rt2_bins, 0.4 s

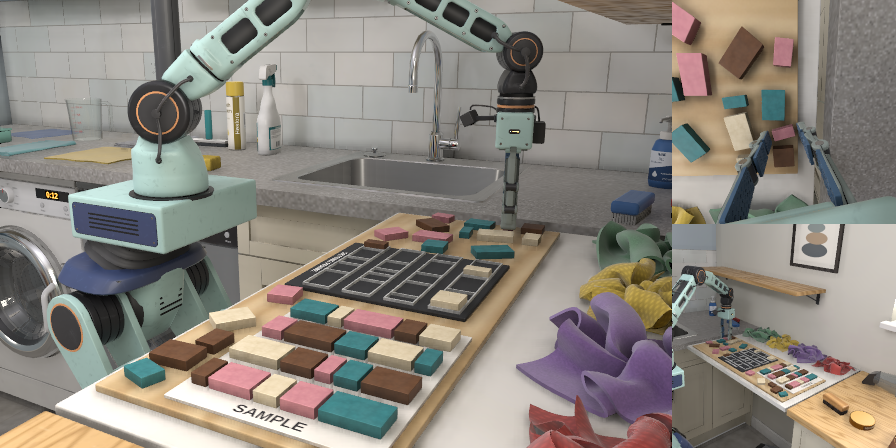R 573 270 39, 1 0 -100, -24 97 0, 47. Base. Camera 827 -864 325, -45 85 -26, 88 47 0

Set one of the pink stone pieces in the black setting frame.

0 128 128 126 128 128 128 200 128 128 128
